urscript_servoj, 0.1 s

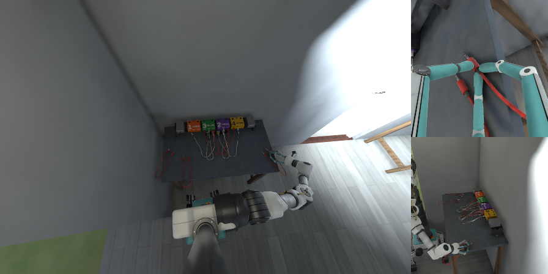R joints -8 60 -18 34 -23 64 -122, 407 -675 11, 70 40 -59, -51 -29 -81, 9, tips 0 -18 200, 7 2 197, -7 2 197. Torso joints 482. Base. Camera 37 -24 1188, 47 -6 -88, -15 -99 -1
servoj([-0.1373, 1.0415, -0.3146, 0.5933, -0.4009, 1.1160, -2.1211])
rq_move(242)
set_thumb([0.000, -0.018, 0.200])
set_index([0.007, 0.002, 0.197])
set_middle([-0.007, 0.002, 0.197])
set_torso([0.482])
set_base([0.000, 0.000, 0.0000])

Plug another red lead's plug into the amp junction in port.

servoj([-0.3092, 1.1016, -0.1955, 0.7768, -0.3675, 1.0261, -2.0669])
set_index([-0.008, 0.001, 0.191])
set_middle([0.008, 0.000, 0.192])
set_base([0.000, 0.000, -0.0002])
